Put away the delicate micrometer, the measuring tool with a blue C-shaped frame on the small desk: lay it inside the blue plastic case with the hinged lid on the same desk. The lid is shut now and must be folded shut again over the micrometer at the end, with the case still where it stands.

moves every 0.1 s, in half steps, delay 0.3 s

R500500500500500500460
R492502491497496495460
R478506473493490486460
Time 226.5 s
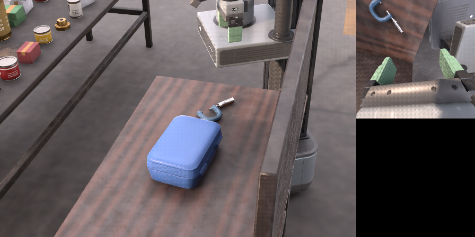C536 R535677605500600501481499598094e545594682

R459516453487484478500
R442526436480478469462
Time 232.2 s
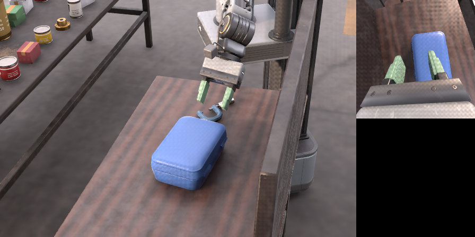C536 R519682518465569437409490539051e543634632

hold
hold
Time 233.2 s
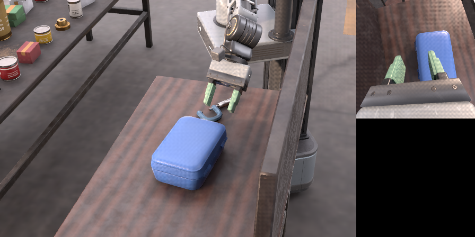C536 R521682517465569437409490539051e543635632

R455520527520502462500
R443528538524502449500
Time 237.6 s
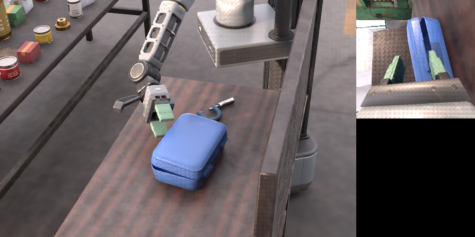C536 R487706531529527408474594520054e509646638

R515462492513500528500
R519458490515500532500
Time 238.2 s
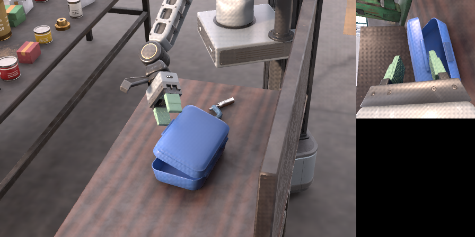C536 R493695528516548414445577533054e517634640

R532468485516500533500
R533470484515500534500
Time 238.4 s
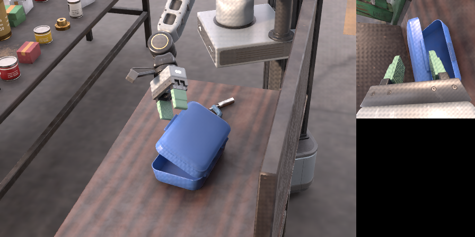C536 R495692527511554416438569536054e521630640

R536474484515498534500
R539476483515498534500
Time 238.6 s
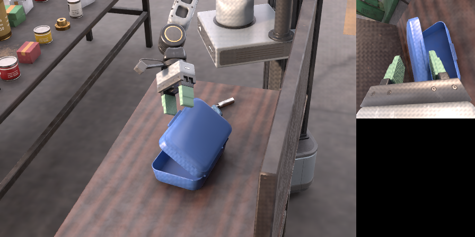C536 R499688526504560420429558540054e524628640

R539480483516498536500
R540484482515496537500
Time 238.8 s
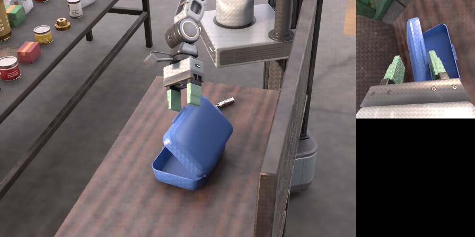C536 R504684523494565424421543543054e528627639

R539490483514496536500
R537494485515498534500
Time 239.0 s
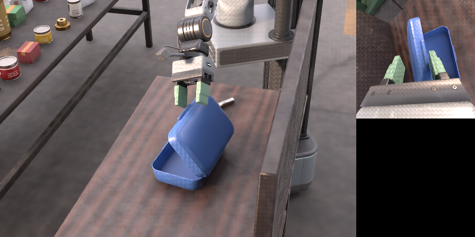C536 R507683522488567427416533544054e532627638

R530500487515498534500
R528504487516496533500
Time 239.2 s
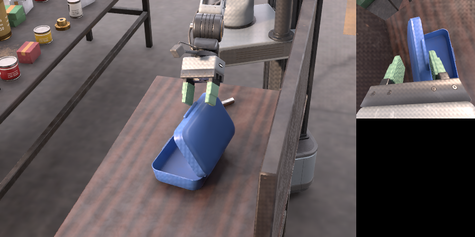C536 R512681520478569431411515544054e536628636

R533504487513496525500
R541504483507496517500
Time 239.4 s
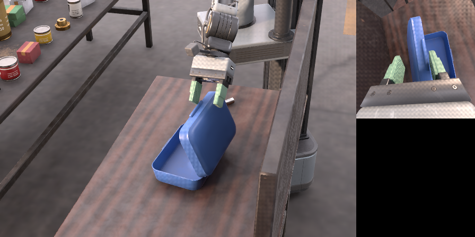C536 R515681519471569434410504544054e539631634

R539506483
R530508487
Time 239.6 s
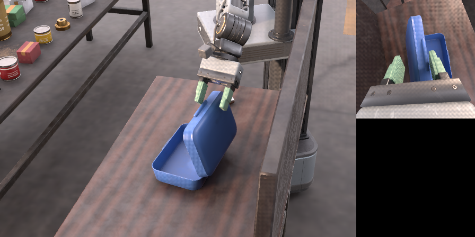C536 R520682517465569437410492542054e542634632

R515504492
hold
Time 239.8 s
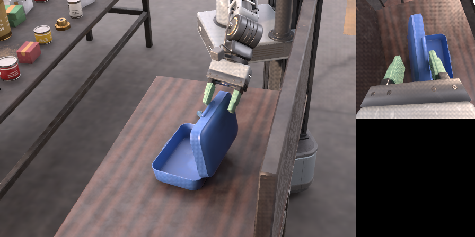C536 R523682515464569437409490541054e544637631

R500498500500500500500
hold
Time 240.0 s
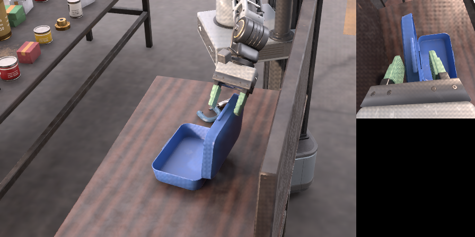C536 R525683514464569437409490541054e545639630

hold
R508494497
R517484493
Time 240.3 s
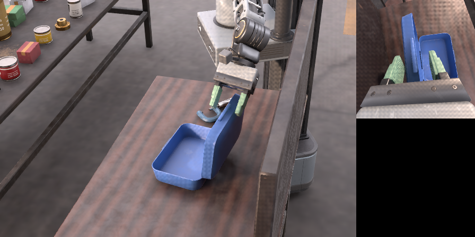C536 R525683514464569437409490541054e545639630

R515466495
R506452500500500500481
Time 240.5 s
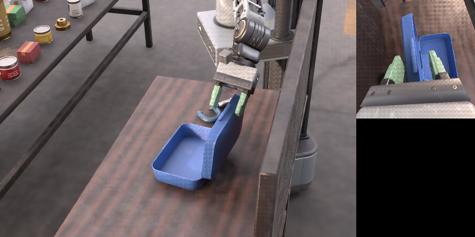C536 R525682514464569437409490541054e546640629

R501454514503504497500
R498470533504508493500
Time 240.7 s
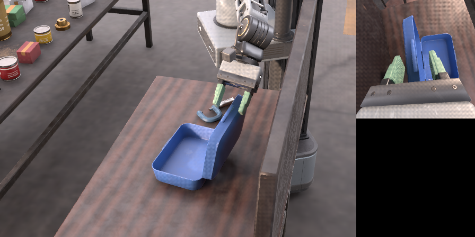C536 R527679513464569437409490541054e546641629

R488484559505514488500
R478496582508518485500
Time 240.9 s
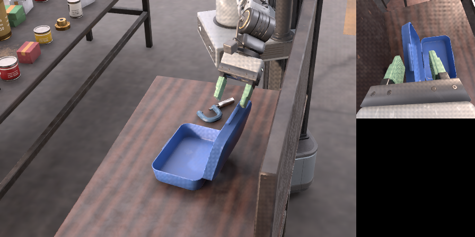C536 R528673515464570439410491543046e547639630

R478516595510522482500
R483536595512522481500
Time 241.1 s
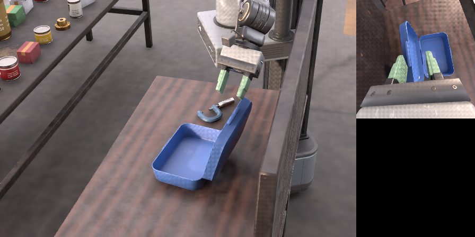C536 R526672522464573442412494548035e546631634

R490554593512524481500
R495566587512526484500
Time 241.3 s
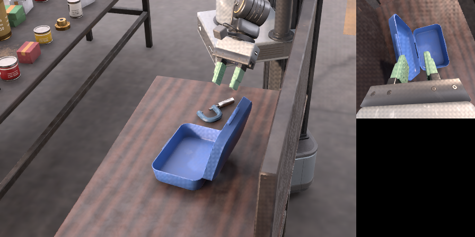C536 R524674533464578448416498555035e545621640

R499574582513526485500
R501576578513526485500
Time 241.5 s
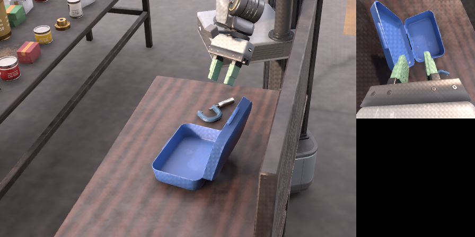C536 R523681543465582454422501562035e544616646

R501578578512528487500
R502576576512528487500
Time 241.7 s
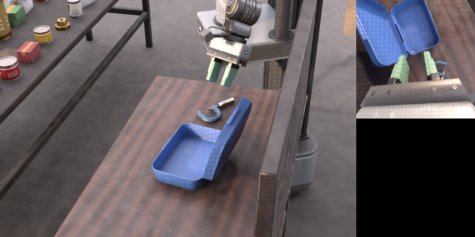C536 R523686549465585460426502567035e544613648

R505576576512528487500
R505572573511528488500
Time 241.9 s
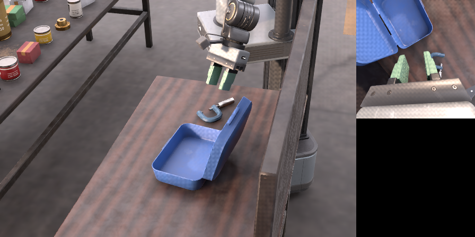C536 R523697560466589469436502577035e544612649

R506556556509522492500
R507538538507516495500
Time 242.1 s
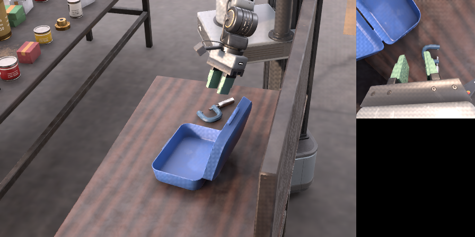C536 R523703566467591475442502582035e544612650

R504520520
hold
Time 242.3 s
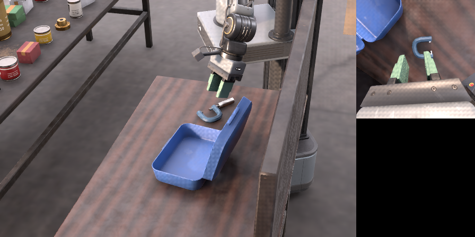C536 R524710573468593480450501587035e544612650

R500500500
hold
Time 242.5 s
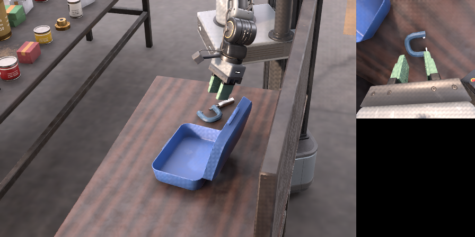C536 R524712575468593483453500588035e544612649

hold
hold
R507508514
